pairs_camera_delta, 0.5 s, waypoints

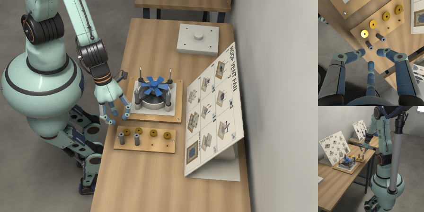R -144 37 1190, 21 79 58, 40 47 -79, 32, tips 0 -24 147, 21 12 147, -21 12 147. Base. Camera 1071, 1 -64 -77

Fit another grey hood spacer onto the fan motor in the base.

position x=-4 y=+8 z=-5 rotation rx=-0.7 ry=+1.5 rz=+1.3 grip=+1 thumb thumb_x=+0 thumb_y=-1 thumb_z=+0 index index_x=+0 index_y=+0 index_z=+0 middle middle_x=+0 middle_y=+0 middle_z=+0 | base forward=+0 left=+0 turn_left=+0.0
